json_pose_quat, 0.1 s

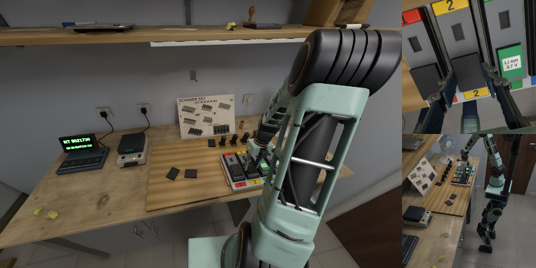R 411 -161 97, 0 -1 -100, 15 -99 1, 49. Base. Camera 0 132 703, 75 -4 -66, -5 -100 0
{"arm": {"position": [0.411, -0.161, 0.097], "rotation": [0.003, 0.997, 0.074, 0.001], "gripper": 0.049}, "base": [0.000, 0.000, 0.000]}

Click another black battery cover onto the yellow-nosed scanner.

{"arm": {"position": [0.411, -0.161, 0.101], "rotation": [0.004, 0.997, 0.073, 0.001], "gripper": 0.038}}
